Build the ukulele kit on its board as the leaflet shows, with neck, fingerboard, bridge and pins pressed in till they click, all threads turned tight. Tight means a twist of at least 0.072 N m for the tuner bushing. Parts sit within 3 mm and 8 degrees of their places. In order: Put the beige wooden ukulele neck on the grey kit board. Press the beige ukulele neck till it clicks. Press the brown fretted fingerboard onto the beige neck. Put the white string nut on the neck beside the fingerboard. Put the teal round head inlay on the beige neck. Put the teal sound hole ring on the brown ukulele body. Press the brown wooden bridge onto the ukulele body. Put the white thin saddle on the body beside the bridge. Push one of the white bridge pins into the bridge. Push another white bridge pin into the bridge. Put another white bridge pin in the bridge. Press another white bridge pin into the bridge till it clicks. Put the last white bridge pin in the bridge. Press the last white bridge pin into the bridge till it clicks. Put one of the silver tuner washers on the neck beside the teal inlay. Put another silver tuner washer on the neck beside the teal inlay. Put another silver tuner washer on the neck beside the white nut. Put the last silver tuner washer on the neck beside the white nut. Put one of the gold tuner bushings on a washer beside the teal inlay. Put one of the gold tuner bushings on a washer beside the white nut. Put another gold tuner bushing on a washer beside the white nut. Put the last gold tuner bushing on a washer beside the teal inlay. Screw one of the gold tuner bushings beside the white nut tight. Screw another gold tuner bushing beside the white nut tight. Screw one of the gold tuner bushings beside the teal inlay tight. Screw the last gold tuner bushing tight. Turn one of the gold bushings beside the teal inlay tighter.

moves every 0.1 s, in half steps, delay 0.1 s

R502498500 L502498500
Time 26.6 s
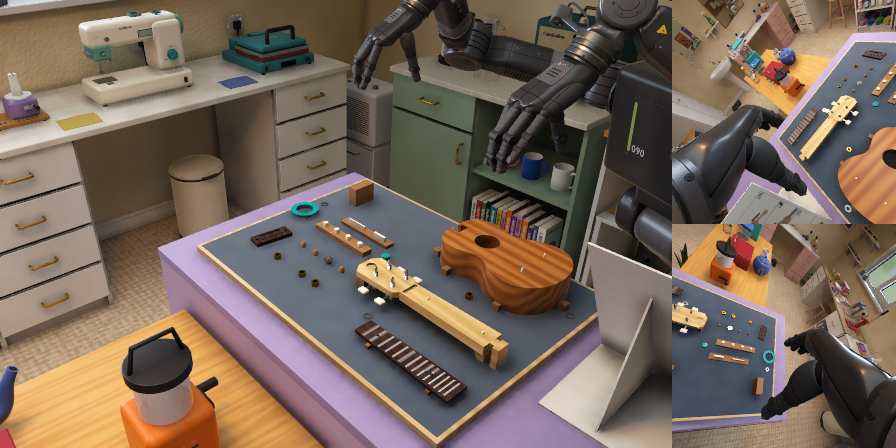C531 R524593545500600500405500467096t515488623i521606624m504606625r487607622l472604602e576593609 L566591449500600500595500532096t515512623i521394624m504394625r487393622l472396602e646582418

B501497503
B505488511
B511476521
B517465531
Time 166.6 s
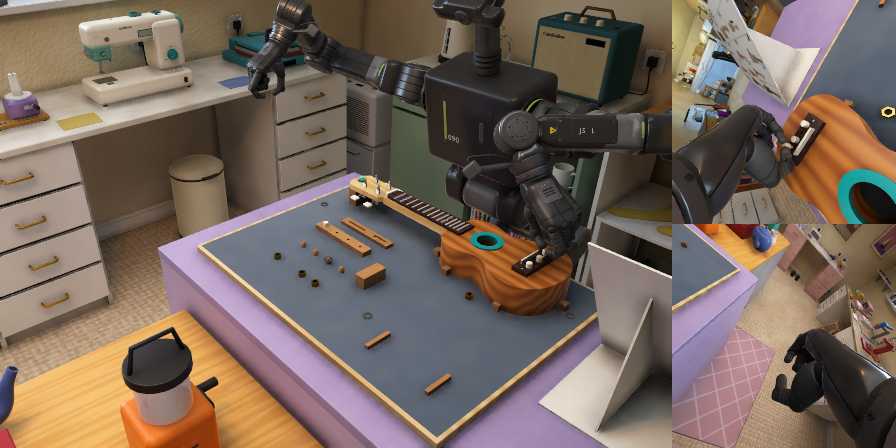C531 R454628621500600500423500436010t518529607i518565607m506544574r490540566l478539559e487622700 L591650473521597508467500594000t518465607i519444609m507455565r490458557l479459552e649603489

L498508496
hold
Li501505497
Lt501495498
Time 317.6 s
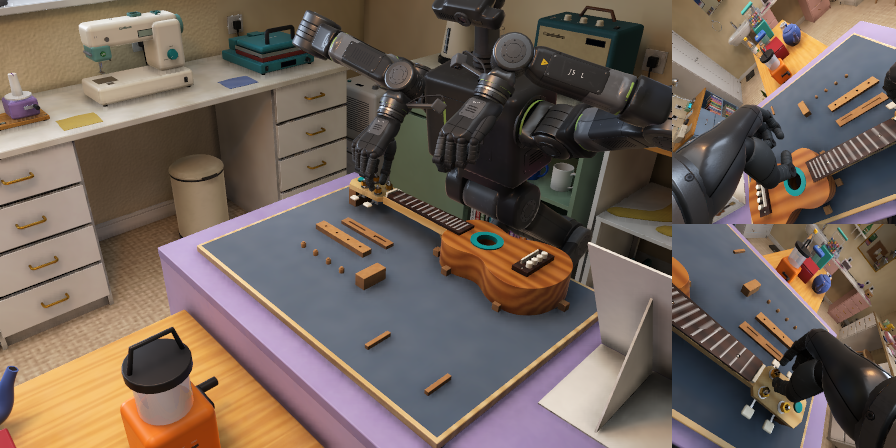C531 R519649542499600500449500414010t515529624i515565625m506543574r490540566l479540559e480593623 L552623500499600500577500564010t517471606i517435608m506457574r490460566l479461559e641596490

R498516496500434498500
R498516498500454498500t500503500i500497500
R498510498500474498500t500504500i500496500
Ri500496500
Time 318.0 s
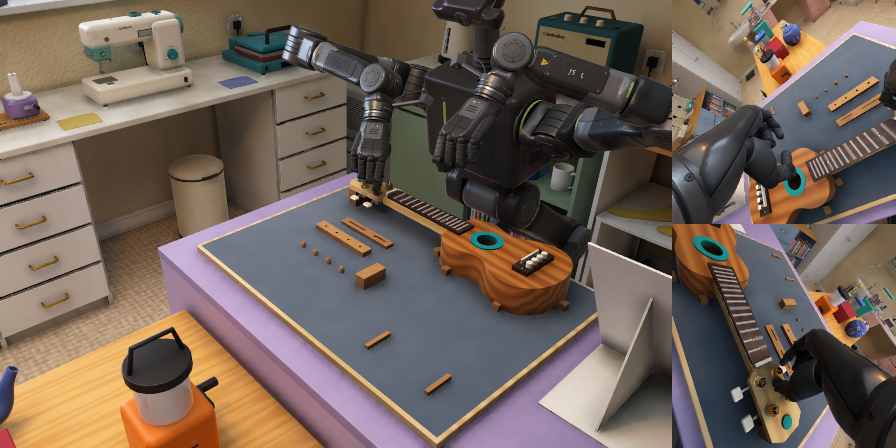C531 R519651541499600500480500402008t515530624i515564625m506543574r490540566l479540559e476600628 L552623500499600500577500564010t517471606i517435608m506457574r490460566l479461559e641596490

Rt500503500i500495500
R498502498500502500500t500503500i500495500
Rt500503500i501495500
R498502498500502500500t500499500i500498500
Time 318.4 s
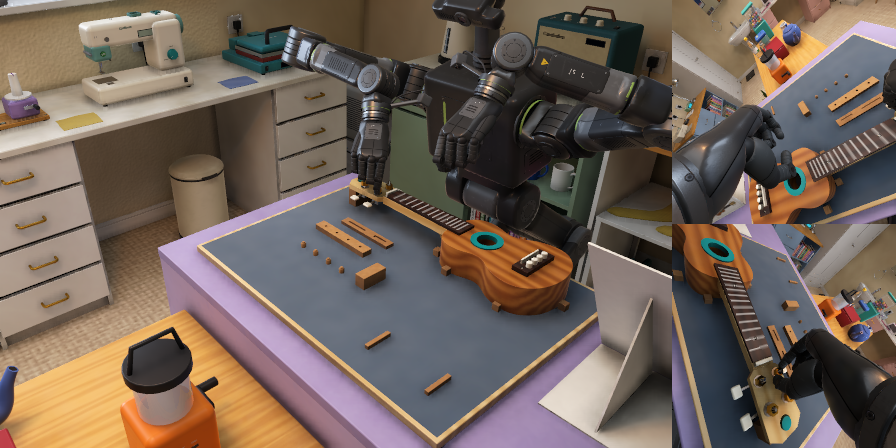C531 R519651541499600500482500402003t515533624i516559626m506543574r490540566l479540559e475601628 L552623500499600500577500564010t517471606i517435608m506457574r490460566l479461559e641596490

Rt501505499i501494498m500500499r500500499
Rt501511497i502489496m500500497r500500497l500500498
Rt501515496i502487495l501500497
R498502498500514500500t501514495m500500497r500500497
R498502498500534500500t501515495i502486495m500500497r500500497l501501498
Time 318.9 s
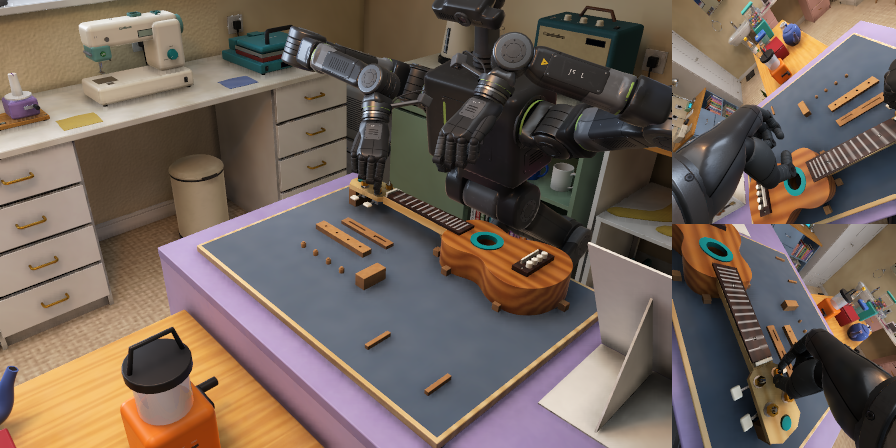C531 R519651541500600500479500402001t515534624i516557625m506543571r490540563l479540557e476600628 L552623500499600500577500564010t517471606i517435608m506457574r490460566l479461559e641596490

R496504498500558500500m500500497r500500497l500500498e530454468
R496504498500580500500m500500497r500500497l500500498
R496502498500600500500
R496502498500618500500m500500497r500501497l500501498
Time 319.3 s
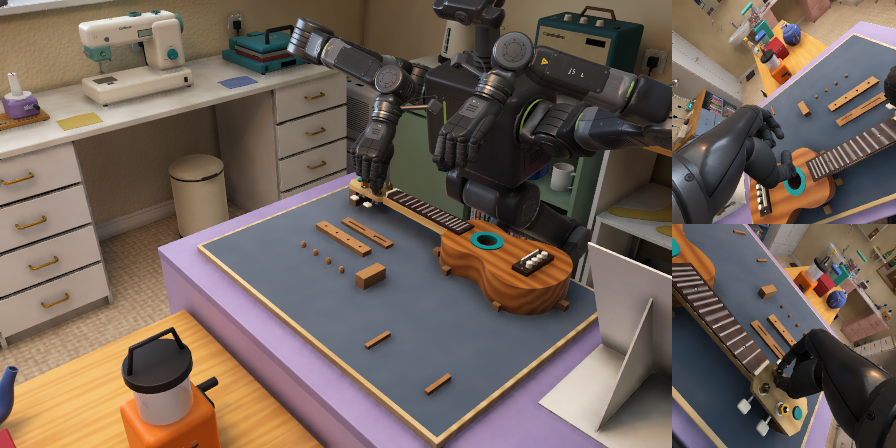C531 R519651541500600500442500418001t514534624i516557625m507543568r490540560l479540554e480595623 L552622501499600500577500564010t517471606i517435608m506457574r490460566l479461559e641596490

R496502500500626500500e581450410
R496504500502630500500
R498502500502630500500t503514495i502487495m500501497r499501498l500501498e584470419
R498502500500632500500e560512421
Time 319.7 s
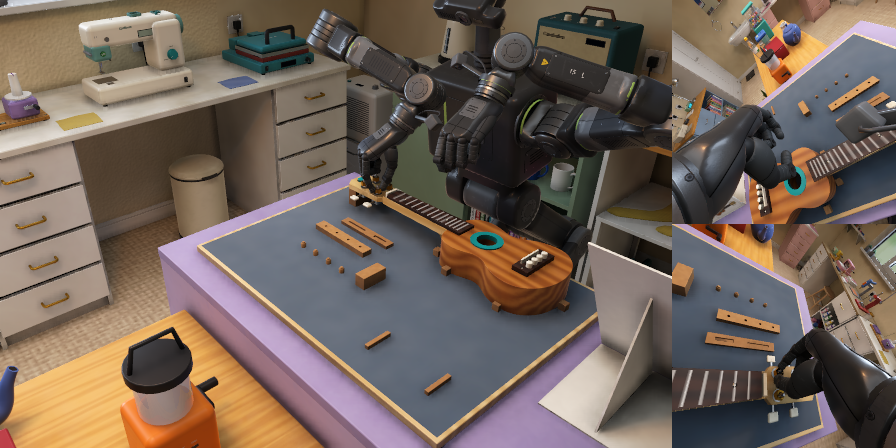C531 R519651542500600500400500500001t514534624i516557625m507544565r490541557l478541552e497587602 L552623500499600500577500564010t517471606i517435608m506457574r490460566l479461559e641596490

R498502500500630500500
R498504500502630498500t504515495m500501499r500502499e535528446
R500502500502630500500e544500464
R500504500500630500500e539490476
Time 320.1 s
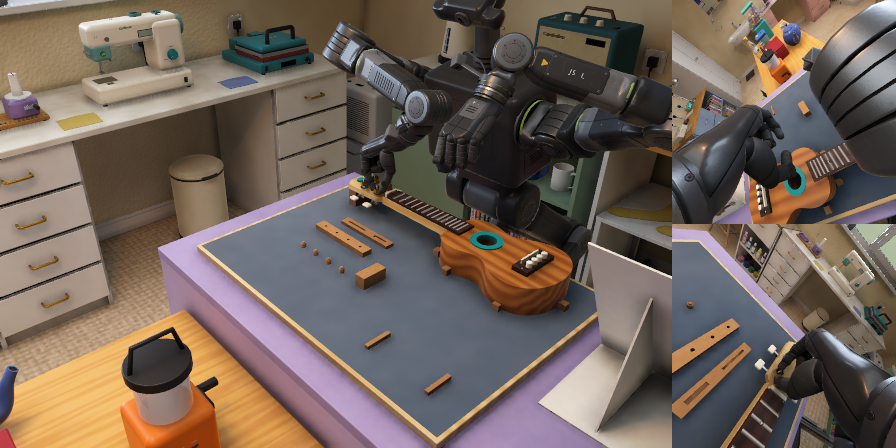C531 R519651542500600500436500577002t515533624i516556625m507545563r490543556l478542551e505592591 L552623500499600500577500564010t517471606i517435608m506457574r490460566l479461559e641596490

R500502498500630500500
R498502498498632498500
R498504496498630496500e451540515
R498502496498630498500e422562532 Le510504501
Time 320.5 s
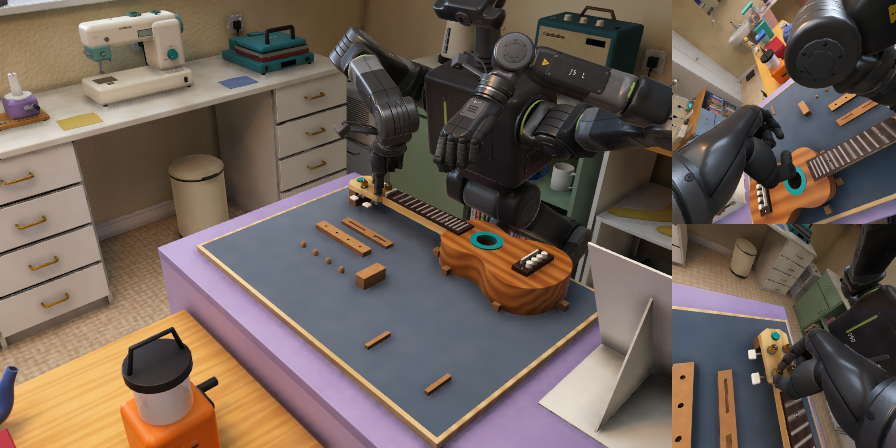C531 R520651542499600499517501599002t515533624i516556625m507545563r490543556l478542551e504596588 L552623500499600500577500564010t517471606i517435608m506457574r490460566l479461559e641596490

R498504496500630498500e413556553
R498502496500630498500e420526570
R498502496500632498500
R498502496498630498500
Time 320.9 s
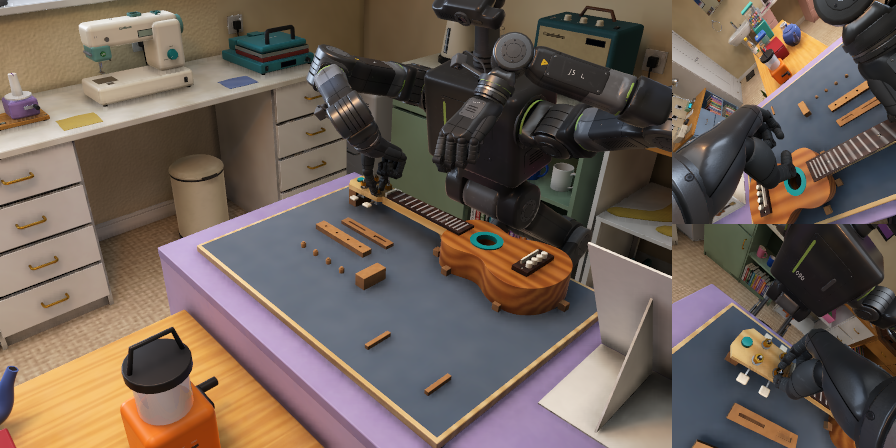C531 R520651541499600500581501559002t515533624i516556625m507545563r490543556l478542551e492604595 L552622500499600500577500564010t517471606i517435608m506457574r490460566l479461559e641596490

R496504498498630498500
R496502496498630498500
R496502498498618498500
R496502498496602500500
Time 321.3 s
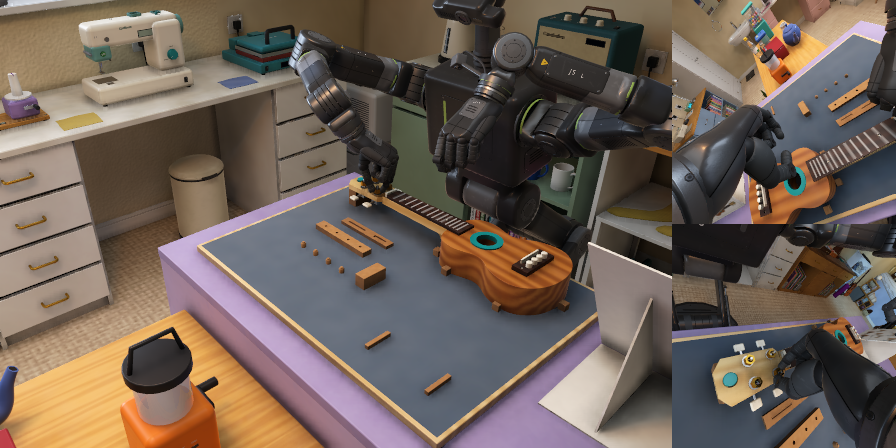C531 R520651541500600501595501468002t515533624i516557625m507545563r490543556l478542551e480598618 L552623500499600500577500564010t517471606i517435608m506457574r490460566l479461559e641596490

R498502498496580500500
R498502498498560500500t503514496i502489496
R498502498498534498500t502506499i501495499
R498500498498516500500t500499500i500501500
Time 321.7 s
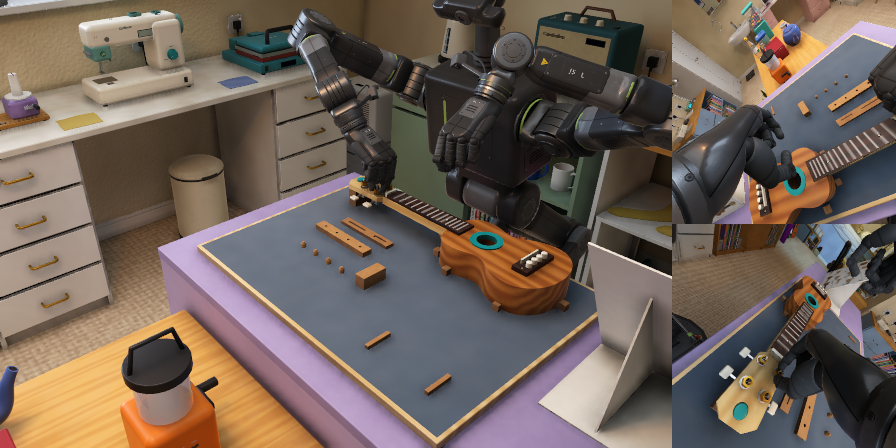C531 R520651541500600501573500431003t515533624i516557625m507545563r490543556l478542551e481590627 L552623500499600500577500564010t517471606i517435608m506457574r490460566l479461559e641596490

R498498498
R498496498t500501500i500499500
R498494500500484500500t500501500i500499500
R498492502500466500500t501499500i500501500
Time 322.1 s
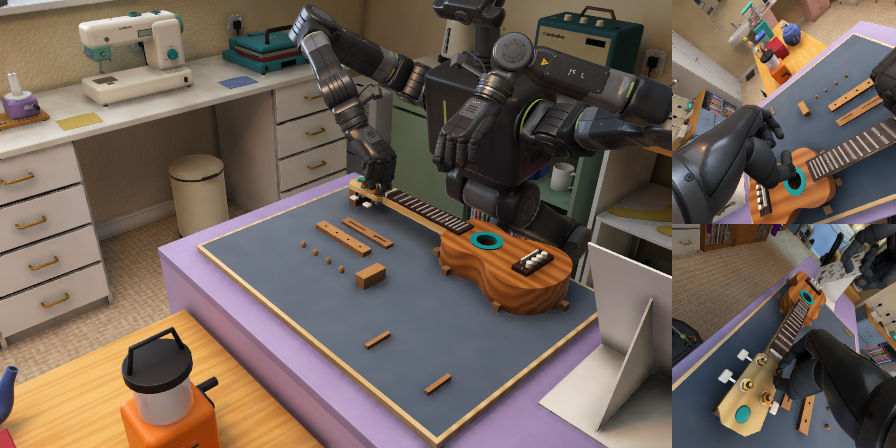C531 R520651541500600500572500430005t514532624i516559626m507545563r490543556l478542551e481589628 L552623500499600500577500564010t517471606i517435608m506457574r490460566l479461559e641596490

R498494502500442500500t500495499i499505499
R498496500500420500500t500497500
R498498498500398500500t500498500i499505500m500501503r500499502l500500502e510536429
R498500498500382500500m500498507r500498506l500499503
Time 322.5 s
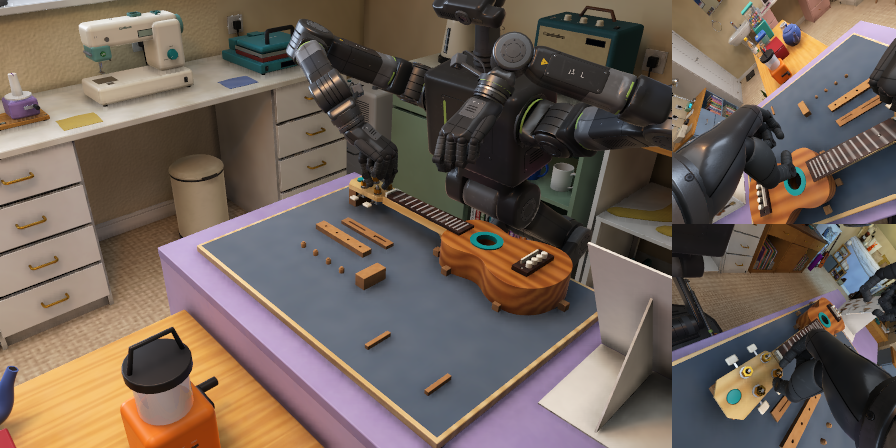C531 R520649542500600500597500475010t514529624i515563625m507546563r490543556l478542551e480598618 L551623500499600500577500564010t517471606i517435608m506457574r490460566l479461559e641596490

R498502498502374500500m500497506r500499504l501497504
R498502498502372500500m500499506r500499503l501498505
R498502498502370502500r500498504l500500503
R498502498502374502500m499501504l500500503e566494424
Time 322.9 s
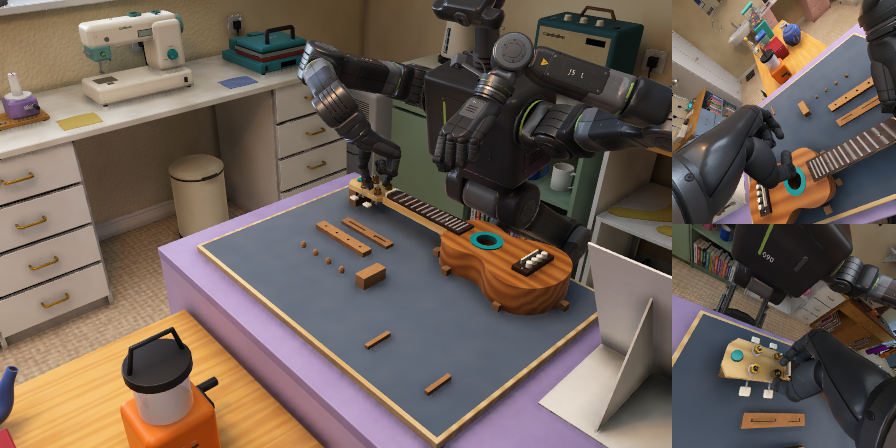C531 R520649542500600499582500557010t515529624i515565625m507544571r490541562l479539557e489605598 L552623500499600500577500564010t517471606i517435608m506457574r490460566l479461559e641596490

R498502498502378502500r500499503e579446446 Le512500503
R498502498500382502500r500500502e590408467
R496502498500384502500m500500501l500500501e587406481
R494502498500380502500m500500501r500501501e562428497
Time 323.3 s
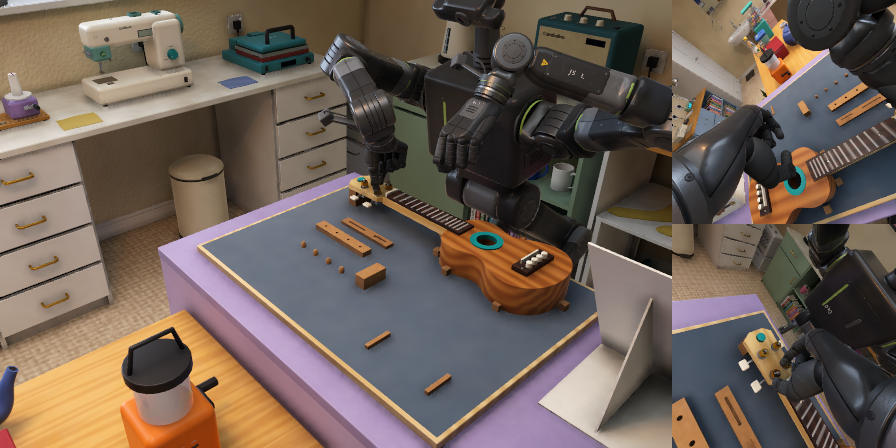C531 R520649542500600499516501599010t515529624i515565625m506544573r490539565l478539559e505594589 L552623500499600500577500564010t517471606i517435608m506457574r490460566l479461559e641596490

R494504500502374502500r500501501
R494504498502370500500l501500501e495476520
R494502498500370500500e468492530
R494500496500370500500
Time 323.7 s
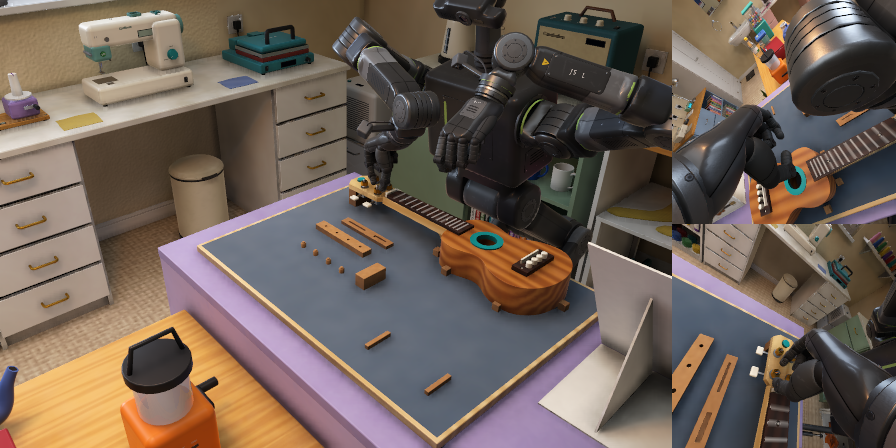C531 R519649542500600500436500577010t515529624i515565625m506544574r490540566l479539560e506590591 L552623500499600500577500564010t517471606i517435608m506457574r490460566l479461559e641596490

R496500496498370500500e469464556
R498502496500372500500e480444569
R498502498500370500500
R498502500502370500500
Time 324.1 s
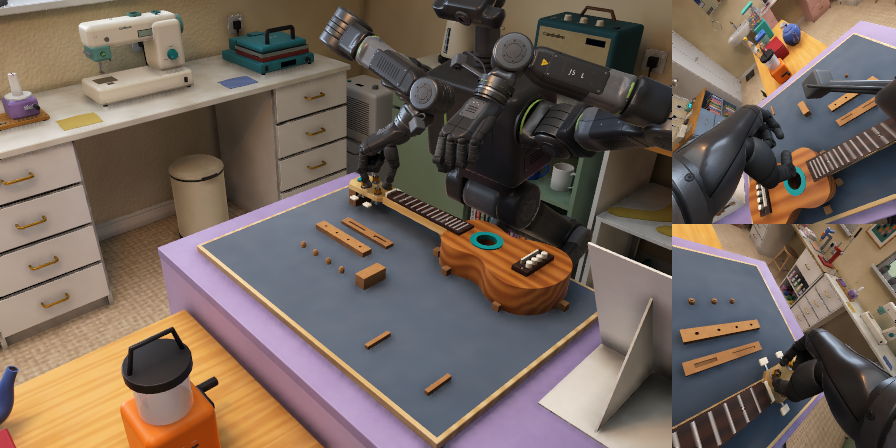C531 R519649542500600500401500511010t515529624i515565625m506544574r490540566l479539560e501585599 L552623500499600500577500564010t517471606i517435608m506457574r490460566l479461559e641596490

R498502500500372498500
R498502498500372498500
R498504498500378500500
R498508498500392500500
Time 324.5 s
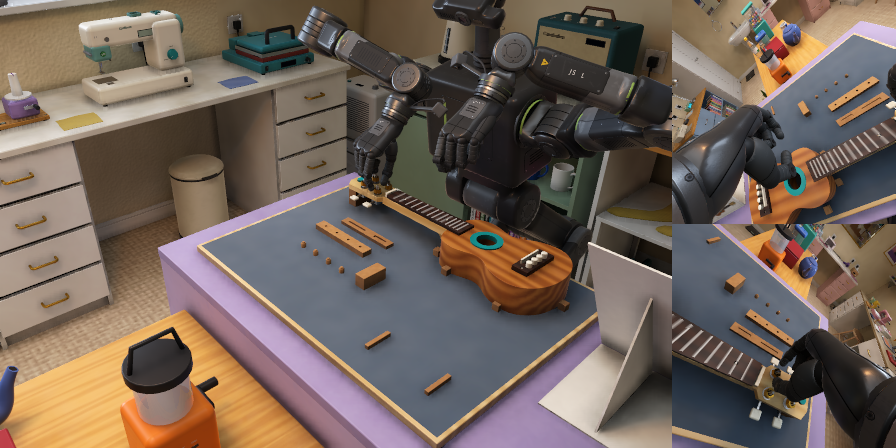C531 R519649541499600501435500424010t515529624i515565625m506544574r490540566l479539560e484590620 L551623500499600500577500564010t517471606i517435608m506457574r490460566l479461559e641596490

R498514498500412498500
R496516498500436498500
R496514498500456498500t500504500i500496500
R498510498500476498500i500495500
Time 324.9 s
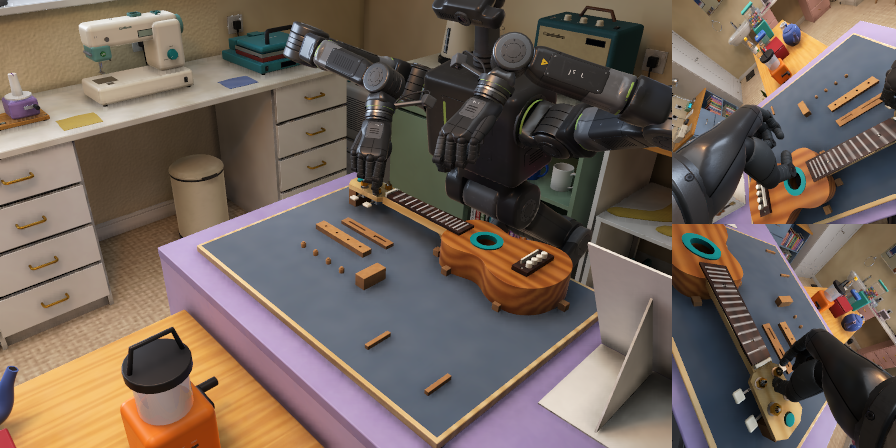C531 R519651542499600500478500402009t515529624i515564625m506544574r490540566l479539560e476599628 L552623500499600500577500564010t517471606i517435608m506457574r490460566l479461559e641596490

R498506498500490498500t500504500i500495500
R498504498500500498500t500504500i500495500
R498502498t500504500i501494500
Rt500502500i500500499
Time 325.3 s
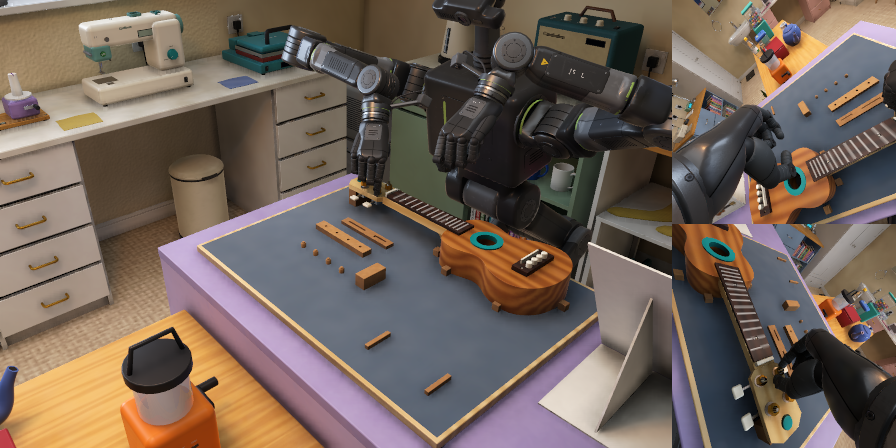C531 R519651541500600500482500402003t515534624i516559626m506544574r490540566l479539560e475600629 L552623500499600500577500564010t517471606i517435608m506457574r490460566l479461559e641596490

R498502498500502500500t501504499i501494498r500500499l500500499
Rt501509497i502489496m500500497r500500497l500500497
Rt502513495i503485495
Rm500500497r500500497l501500497
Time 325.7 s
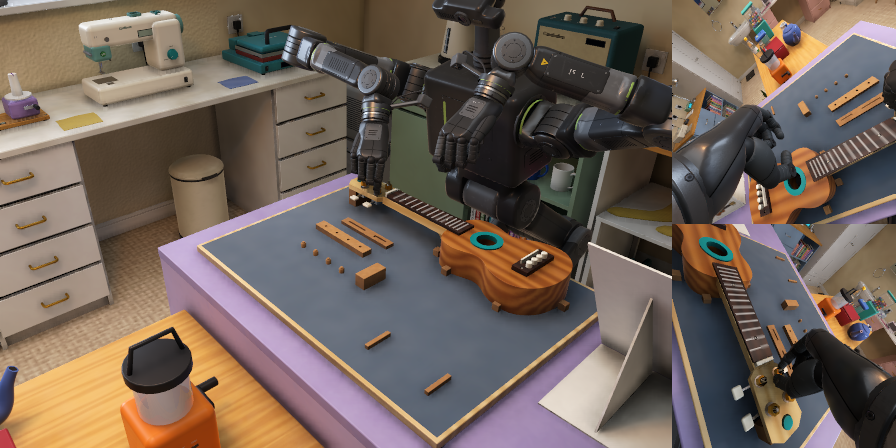C531 R519651541500600500481500402001t515534624i516558625m506544572r490540564l479539557e475600629 L552623500499600500577500564010t517471606i517435608m506457574r490460566l479461559e641596490

R498502500500516500500t501514496i502485495m500500497r500500497l501501498
R498500500500536500500m500500497r500500497l501501498
R498500498500560500500m500500497r500500497l500500498e532450468
R498502498502582500500
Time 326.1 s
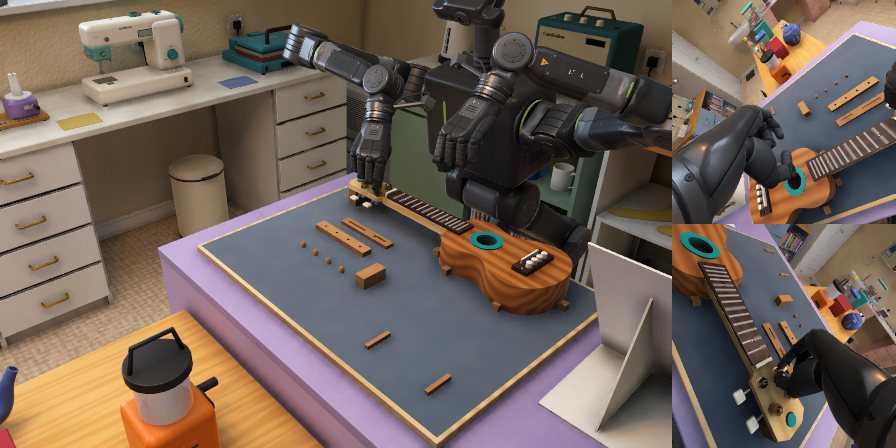C531 R519651542500600500461500408001t515535624i516558626m506544568r490540561l479540555e478597625 L552623500499600500577500564010t517471606i517435608m506457574r490460566l479461559e641596490

R498502498502604500500t502513495m500500497r500500497l500500498
R496502498500620500500
R496502498500628500500e583452408
R496502498500628502500t503514495m500500497r499501498l500501498
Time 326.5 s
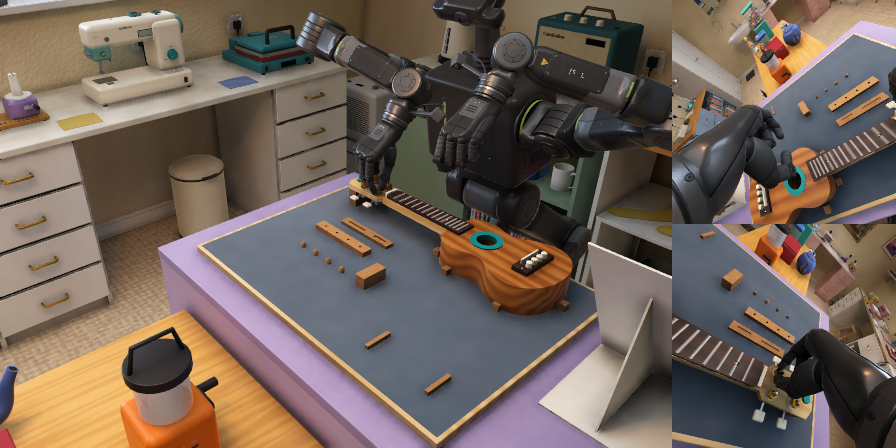C531 R519651542501600500409500459002t514534624i516557625m506544566r491540558l479540553e490588610 L552623500499600500577500564010t517471606i517435608m506457574r490460566l479461559e641596490

R498502498502630502500e584472419
R498502498500630500500e556514425
R498500498500632500500i502488495m500501499r500502499l500501499e538536432
R498502500500630498500e531532446
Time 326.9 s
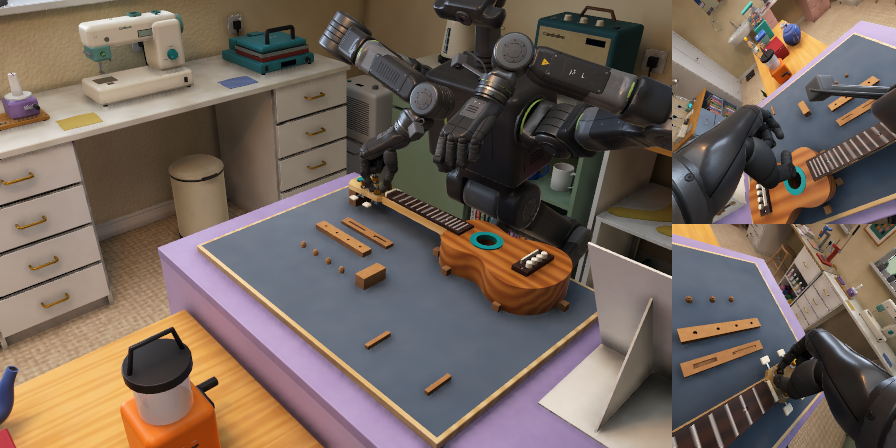C531 R519651542500600499406500534002t515534624i516557626m506544563r490541556l478541551e500587598 L552623500499600500577500564010t517471606i517435608m506457574r490460566l479461559e641596490

R498502500502630498500e540502466
R500502500500630498500e537490478
R500500498500630500500
R498500498500630500500
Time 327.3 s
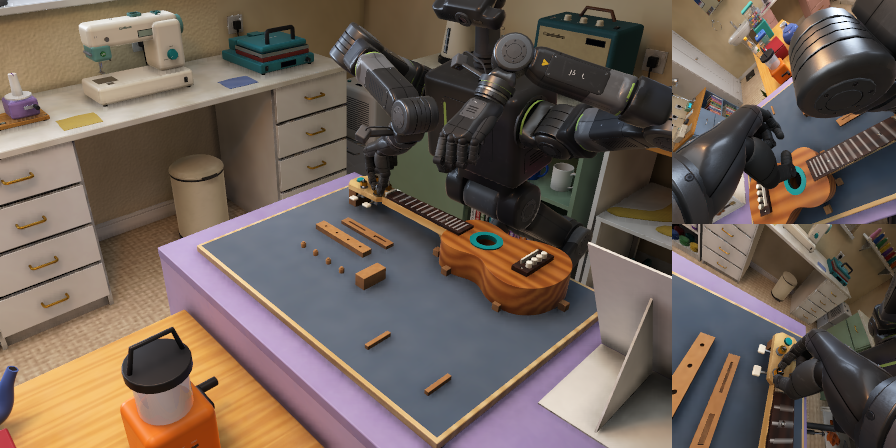C531 R519652542499600500466500594002t515534624i516557625m506545563r490542556l478542551e507592589 L552623500499600500577500564010t517471606i517435608m506457574r490460566l479461559e641596490

R496502498500630498500e447544515
R496502498498630498500e418562536 Le510500503
R496502498498630498500e411548557
R496500498498630500500e418520576
